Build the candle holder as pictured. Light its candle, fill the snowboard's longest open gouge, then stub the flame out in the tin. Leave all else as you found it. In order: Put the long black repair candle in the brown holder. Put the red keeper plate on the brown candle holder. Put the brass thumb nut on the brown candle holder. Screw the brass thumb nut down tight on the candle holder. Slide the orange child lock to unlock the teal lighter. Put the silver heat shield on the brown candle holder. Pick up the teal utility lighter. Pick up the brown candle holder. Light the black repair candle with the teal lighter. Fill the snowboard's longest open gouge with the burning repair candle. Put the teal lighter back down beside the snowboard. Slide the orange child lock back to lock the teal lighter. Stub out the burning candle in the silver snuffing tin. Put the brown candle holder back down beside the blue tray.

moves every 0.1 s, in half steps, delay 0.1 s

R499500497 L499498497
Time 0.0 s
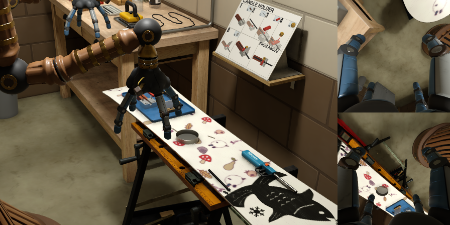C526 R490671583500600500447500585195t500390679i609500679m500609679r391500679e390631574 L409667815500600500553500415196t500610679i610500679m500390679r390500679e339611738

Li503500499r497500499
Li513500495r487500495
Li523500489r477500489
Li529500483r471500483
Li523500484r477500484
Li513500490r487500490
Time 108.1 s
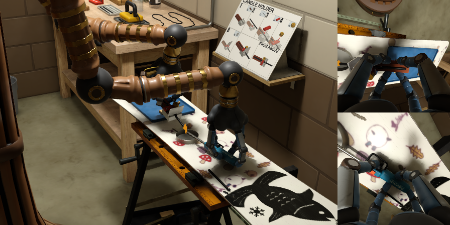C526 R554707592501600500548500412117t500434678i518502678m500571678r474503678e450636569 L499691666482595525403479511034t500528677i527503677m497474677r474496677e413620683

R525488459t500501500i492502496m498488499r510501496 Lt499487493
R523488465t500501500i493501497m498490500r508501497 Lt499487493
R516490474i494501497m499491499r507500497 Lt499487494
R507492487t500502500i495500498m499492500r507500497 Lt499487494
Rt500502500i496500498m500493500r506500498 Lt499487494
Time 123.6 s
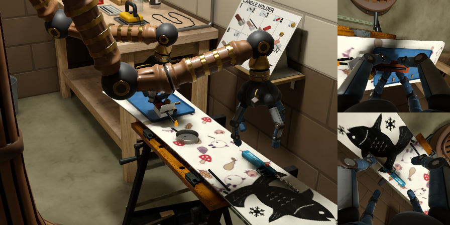C526 R575679572506599489452512587135t500422679i577500679m500577679r424500679e470631565 L492692676482595526403479511034t500528677i527503677m497474677r474496677e403624686

L538484441t498487494
R496496499 L528484454t498487493
L520488465t498487493
L514496473504500501500t498487493
L515500476509500504500t498487493
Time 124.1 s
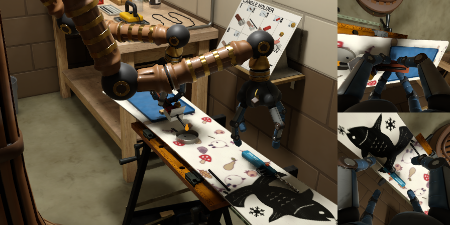C526 R574678571505599489452512587135t500422679i577500679m500577679r424500679e469631565 L501690663482595526403478511034t500528677i527503677m497474677r474496677e415619681

L515502479511500508500t498487493
L515504479510502507500t498487493
L508508486506502502500t498487493
L501512496503500500500t498487494
L494516501t498487494
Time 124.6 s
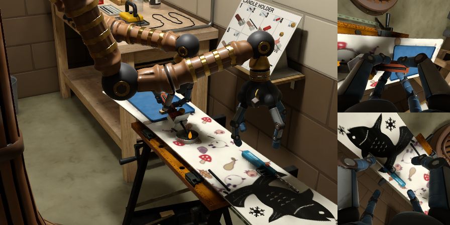C526 R575679571505599489452512587135t500422679i577500679m500577679r424500679e469631565 L505692658476591535405472509034t500528677i527503677m497474677r474495677e426613675

L496514502t498487493e509492501
R497498500 L497508500t498487493e509494501
Lt498487493
Lt498487493
Lt498487493
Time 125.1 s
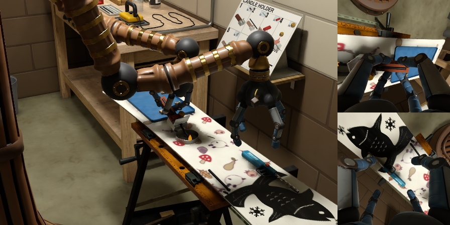C526 R574679571505599489452512587135t500422679i577500679m500577679r424500679e469631565 L505695658476591535405472509034t500528677i527503677m497474677r474496677e427613674

Lt498487493
Lt498487493
Lt498487493
Lt498487494
Lt498487494
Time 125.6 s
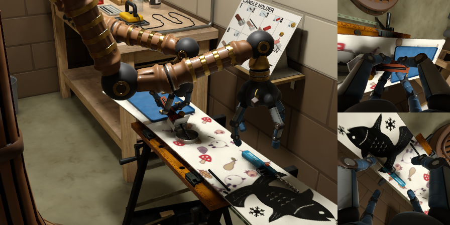C526 R574678571505599489452512587135t500422679i577500679m500577679r424500679e469631565 L505695658477591535404472509034t500528677i527503677m497474677r474496677e426613675

Lt498487493
Lt498487493
Lt498487493
Lt498487493
Lt498487493
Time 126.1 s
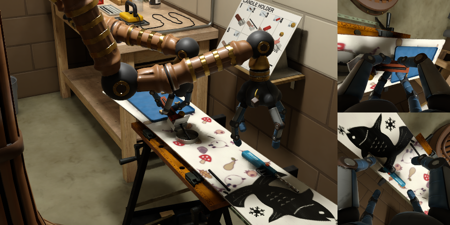C526 R574679571505599489452512587135t500422679i577500679m500577679r424500679e469631565 L505695658477591535404472509034t500528677i527503677m497474677r474496677e426613675

Lt498487493
Lt498487493
Lt498487493
Lt498487493
L497494500t498487493
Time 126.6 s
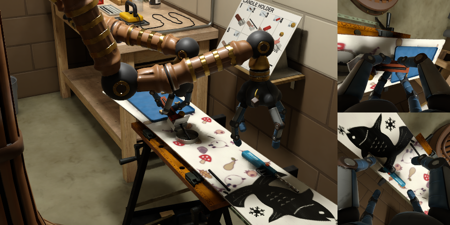C526 R574679571505599489452512587135t500422679i577500679m500577679r424500679e469631565 L505695658477591535404472509034t500528677i527503677m497474677r474496677e426613675

L497476500500500500500t498487493
L496458502t498487493
L493450507498500499500t498487493
L488456516497500498500t498487493
L474474543491502496500t498487493
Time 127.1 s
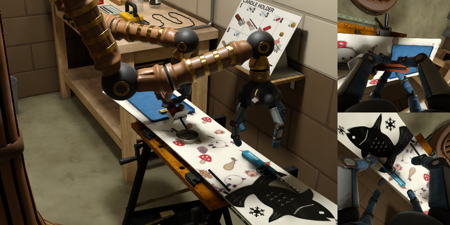C526 R575679571505599489452512587135t500422679i577500679m500577679r424500679e469631565 L504687659477591534404473509034t500528677i527503677m497474677r474495677e425613677

L462494571486504492500t498487494
L453506589481504489500t498487494e403550532
L450510594479504488500t498487493e393556502
L447512598482502487500t498487493e400548495
L447514598482502487500t498487493
